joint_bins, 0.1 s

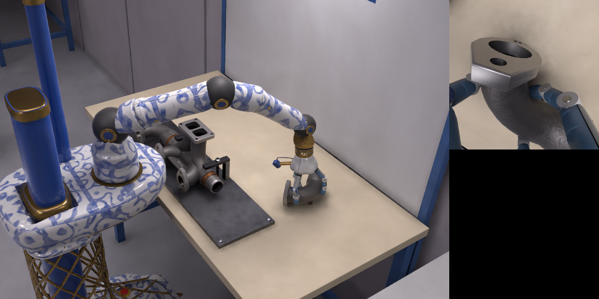R joints 33 64 19 65 -30 52 -33, 609 -270 46, 1 -13 -99, 89 45 -5, 73, tips 0 -58 146, 11 8 147, -54 30 147. Torso joints 582. Base. Camera -395 -1320 1231, 44 68 -58, 85 -53 2

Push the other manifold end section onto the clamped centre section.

129 123 128 132 129 129 128 104 128 128 128 128 128 128 128 128 128 128 128 128 128
